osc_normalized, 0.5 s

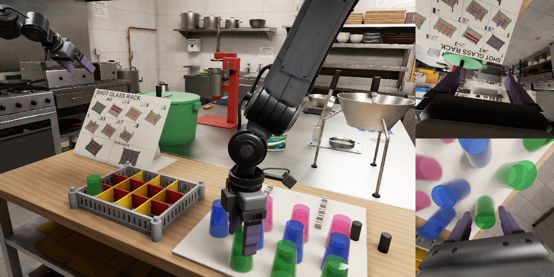R 91 -432 926, 0 0 -100, -76 -64 0, 61. L 423 309 1216, 77 0 -64, 0 100 0, 94. Base. Camera -406 -550 1307, 88 36 -31, 38 -92 3

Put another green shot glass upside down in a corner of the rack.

[0.001, 0.001, -0.002, 0.000, 0.000, 0.000, 0.41, 0.000, 0.000, 0.000, 0.000, 0.000, 0.000, -1.00, 0.000, 0.000, 0.000]
